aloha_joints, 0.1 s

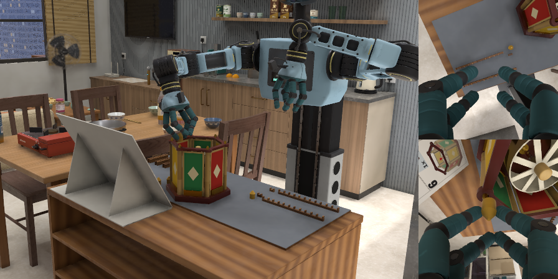R joints 82 24 -76 65 96 -79 -132, 597 -66 232, 5 41 -91, -99 17 3, 13, tips 18 -14 131, 19 16 130, -19 15 129, -19 2 127. L joints 101 60 -79 124 99 -96 135, 409 187 333, 16 -6 -98, -35 -94 0, 24, tips 19 20 131, 19 -20 131, -19 -20 131, -19 20 131. Torso joints 790. Base. Camera 1582 962 590, -71 -66 -25, -68 73 2
[1.761, 1.045, -1.383, 2.169, 1.723, -1.680, 2.361, 0.21, 0.019, 0.020, 0.131, 0.019, -0.020, 0.131, -0.019, -0.020, 0.131, -0.019, 0.020, 0.131, 1.431, 0.428, -1.335, 1.130, 1.676, -1.372, -2.302, 0.12, 0.018, -0.014, 0.131, 0.019, 0.016, 0.130, -0.019, 0.015, 0.129, -0.019, 0.002, 0.127, 0.790, 0.000, 0.000, 0.000]

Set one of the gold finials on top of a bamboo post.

[1.761, 1.045, -1.383, 2.169, 1.724, -1.680, 2.361, 0.21, 0.019, 0.019, 0.131, 0.019, -0.020, 0.131, -0.019, -0.020, 0.131, -0.019, 0.019, 0.131, 1.428, 0.431, -1.335, 1.145, 1.658, -1.343, -2.287, 0.00, 0.018, -0.005, 0.128, 0.019, 0.003, 0.126, -0.019, 0.010, 0.127, -0.019, 0.005, 0.126, 0.790, 0.000, 0.000, 0.000]
